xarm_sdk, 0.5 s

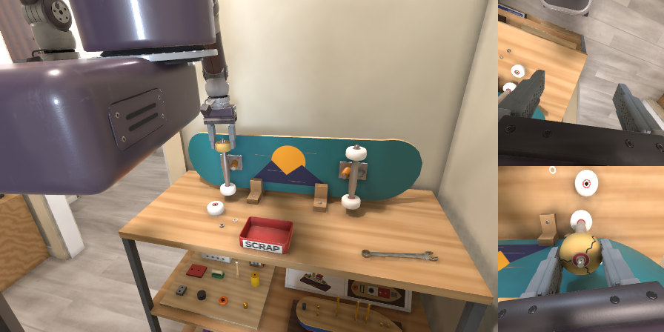R 569 -119 205, -1 0 -100, 1 100 0, 52. L 328 150 351, 0 0 -100, 0 100 0, 94. Base. Camera -231 -328 495, 90 15 -41, 13 -99 -6
right.set_servo_cartesian([569.4, -118.6, 205.2, -179.8, -0.7, 179.6])
right.set_gripper_position(474)
left.set_servo_cartesian([328.1, 149.9, 350.7, 180.0, -0.1, 180.0])
left.set_gripper_position(850)
base.move(0.0, 0.0, 0.0)

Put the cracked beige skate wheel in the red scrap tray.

right.set_servo_cartesian([569.3, -119.0, 223.0, -179.8, -0.7, 179.6])
right.set_gripper_position(384)
left.set_servo_cartesian([327.9, 149.8, 350.7, 179.9, -0.1, 180.0])
base.move(0.0, -0.1, 0.0)
